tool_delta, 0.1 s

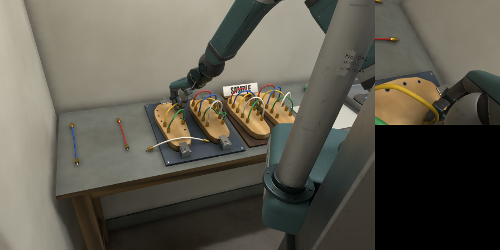R 4 560 821, 2 100 2, -70 0 71, 0, tips 16 38 125, 21 57 126, 4 50 124. Base. Camera 612, 4 61 79, 100 -6 0

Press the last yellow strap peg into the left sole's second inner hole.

R500500497500500500501t499503499i500499499m500499501 B500500500
